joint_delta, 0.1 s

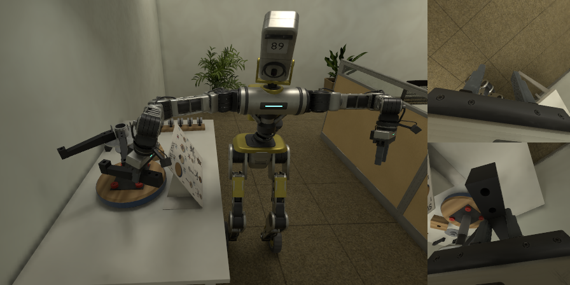R joints 95 61 -81 72 70 -114 113, 461 -507 358, -13 -32 -94, 95 -32 -3, 26. L joints 107 102 -91 132 90 -90 -108, 320 390 330, 29 0 -96, 63 -75 19, 52. Torso joints 396. Base. Camera 1064 -265 839, -86 0 -51, 0 100 1

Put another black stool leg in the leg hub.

R544555473502496486458490 L501500501500501499500500
